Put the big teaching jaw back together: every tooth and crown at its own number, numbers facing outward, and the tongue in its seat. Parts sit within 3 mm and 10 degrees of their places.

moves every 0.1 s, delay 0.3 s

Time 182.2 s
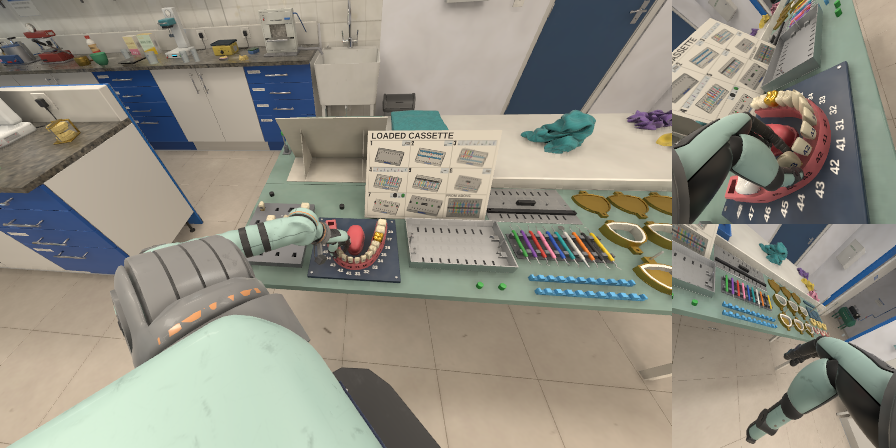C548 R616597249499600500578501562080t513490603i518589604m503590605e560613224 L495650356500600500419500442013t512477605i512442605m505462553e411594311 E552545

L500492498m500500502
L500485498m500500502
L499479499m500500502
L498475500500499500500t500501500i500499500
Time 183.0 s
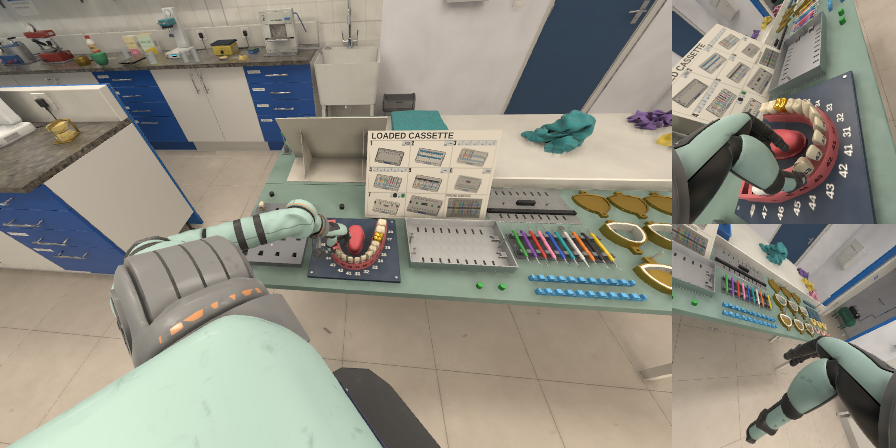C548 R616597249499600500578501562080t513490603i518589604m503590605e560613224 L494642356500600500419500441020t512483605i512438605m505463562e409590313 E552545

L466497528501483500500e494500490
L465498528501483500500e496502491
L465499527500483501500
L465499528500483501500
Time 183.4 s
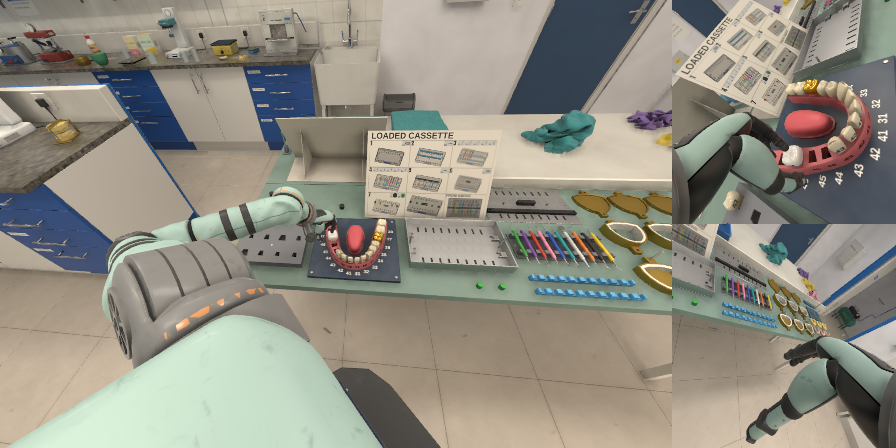C548 R616597249499600500578501562080t513490603i518589604m503590605e560613224 L484637366500600499433500426021t512484605i512438605m505463562e405585311 E552545

L465499528501483501500
L465499528501483501500
L465500528501483500500
L467502527501483500500
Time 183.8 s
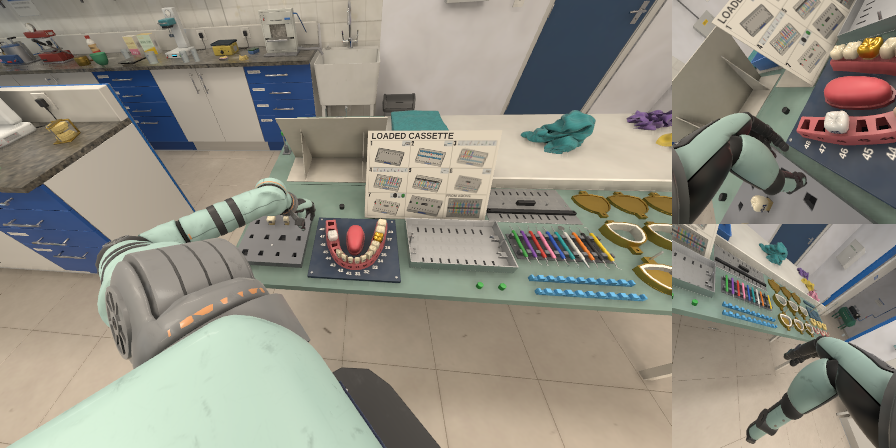C548 R616597249499600500578501562080t513490603i518589604m503590605e560613224 L468637379500600499454499411021t512484605i512438605m505463562e403585309 E552545

L473508521501484501500
L481515515501487501500
L490519508
L497520501500498501500
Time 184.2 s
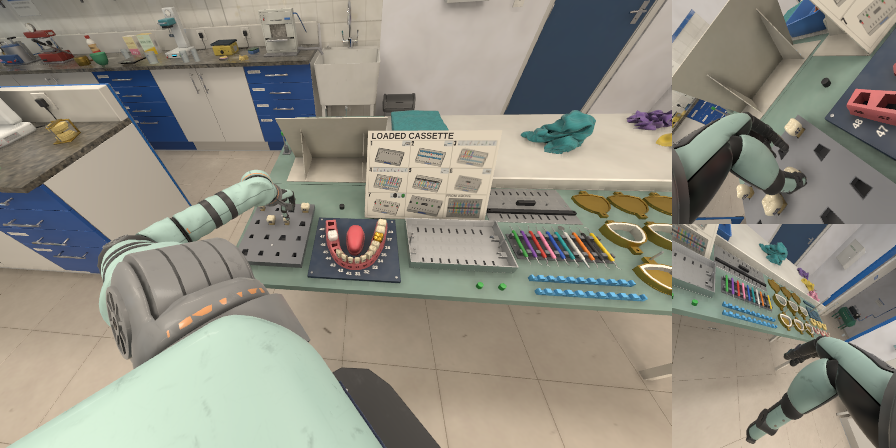C548 R616597249499600500578501562080t513490603i518589604m503590605e560613224 L453638392501600499478499402021t512484605i512437605m505463562e404586310 E552545

L500517498
L500513498
L500508499
L500504499
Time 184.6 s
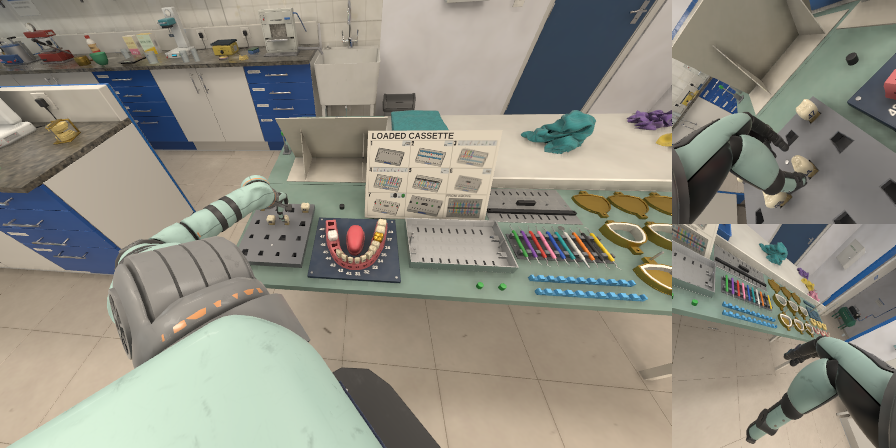C548 R616597249499600500578501562080t513490603i518589604m503590605e560613223 L447645396500600499490499401021t512484605i512437605m505463562e407590310 E552545

hold
hold
hold
Lt500494500i500505500
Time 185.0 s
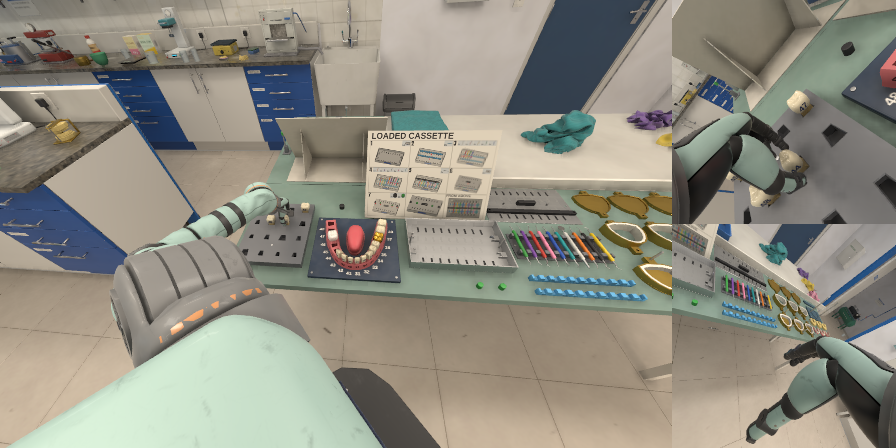C548 R616597249499600500578501562080t513490603i518589604m503590605e560613224 L447651396499600499490499400021t512484605i512437605m505463562e409593310 E552545

hold
hold
Lt500495500i500505500
Lt500495500i500505500
Li500505500
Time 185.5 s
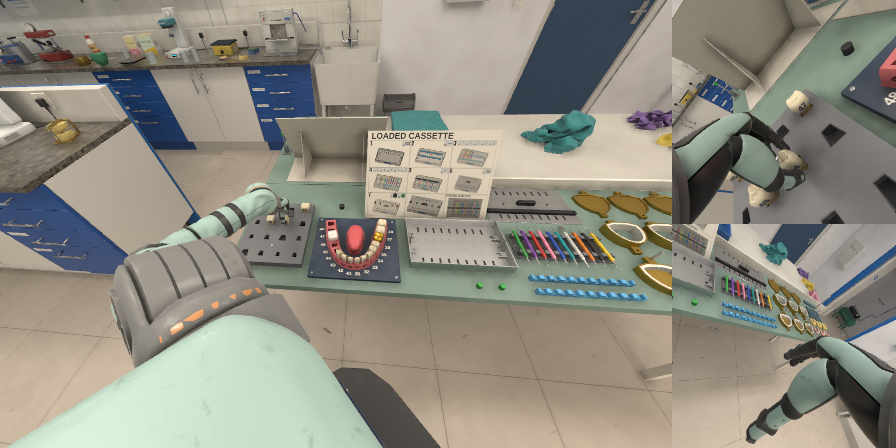C548 R616597249499600500578501562080t513490603i518589604m503590605e560613224 L448651396499600499490499400014t512479605i513441605m505463562e409593310 E552545

Lt500498499i500502499
Lt501493498i501507498m500500499
L500499499t501488496i502512496m500500497
Lt501486496i502513496
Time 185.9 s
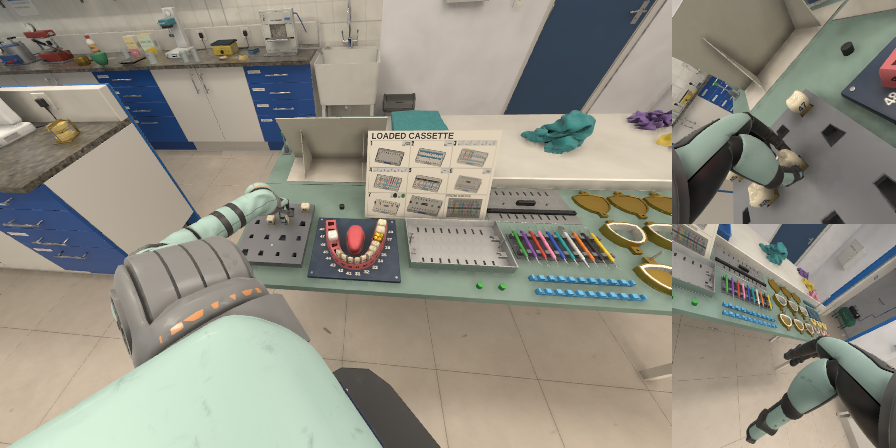C548 R616597249499600500578501562080t513490603i518589604m503590605e560613224 L448651396499600499490499400010t512476605i512444606m505463562e409593310 E552545

L500496499i502513496m500500497
L499491498501500499500m500500497
L499484498
L499478498m500500497
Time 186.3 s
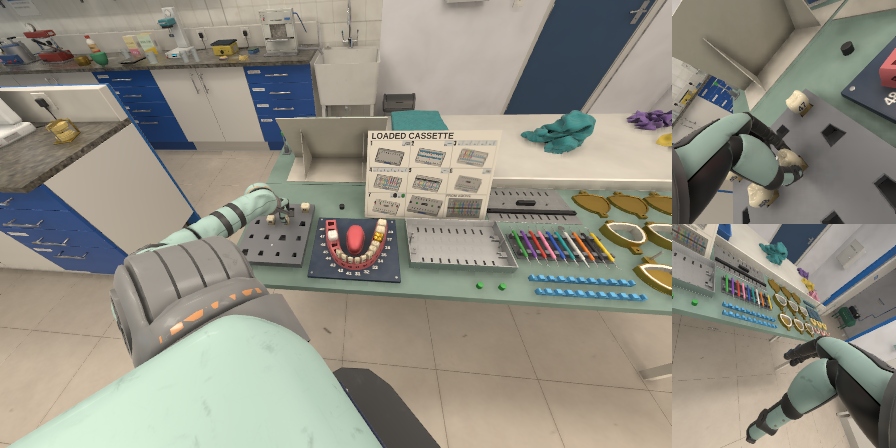C548 R616597249499600500578501562080t513490603i518589604m503590605e560613224 L448651396499600499490499400009t512475604i513445605m505463560e409593310 E552545

L501474498500503500500
L502472498500508500500
L507472494500513500500m500500498
L514473488500516500500
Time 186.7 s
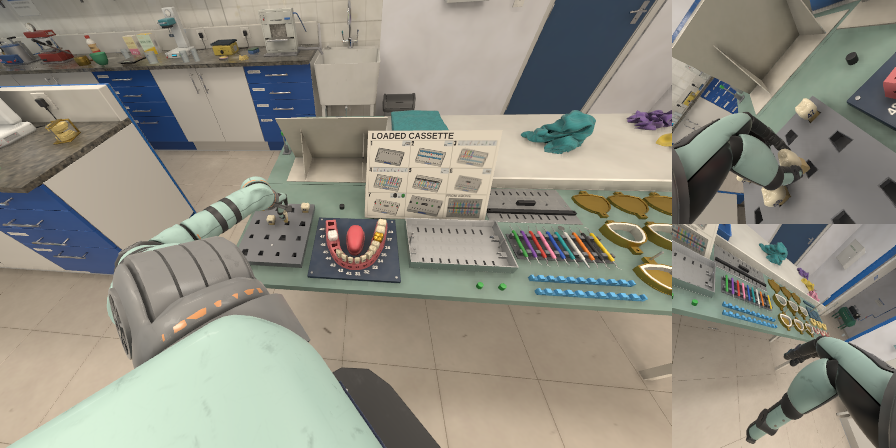C548 R616597249499600500578501562080t513490603i518589604m503590605e560613224 L447646396500600500490500400009t512475604i513445605m505463557e407590310 E552545

L520478483500517500500
L525486479500517500500t502487496m500499498
L527493478500517499500
L528497477499517499500e500500500
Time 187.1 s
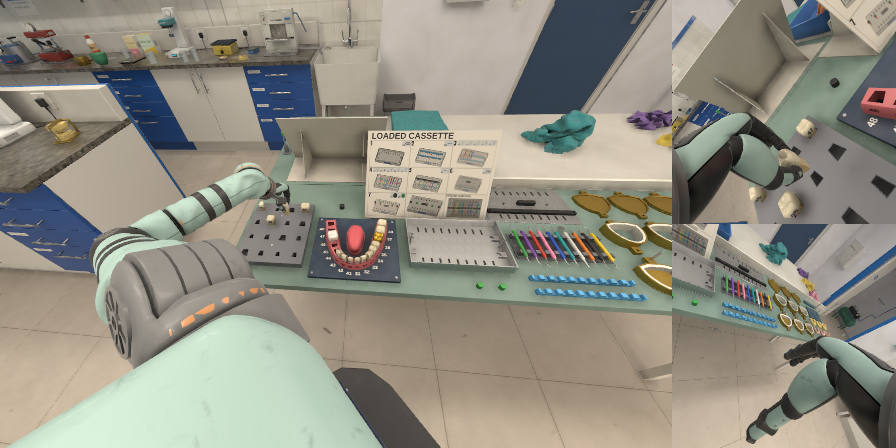C548 R616597249499600500578501562080t513490603i518589604m503590605e560613223 L452633393500600500469500405009t512475604i513445605m506463554e402582310 E552545

L529498476499517500500
L529499476500517500500
L529498477500517499500
L529498477500517499500
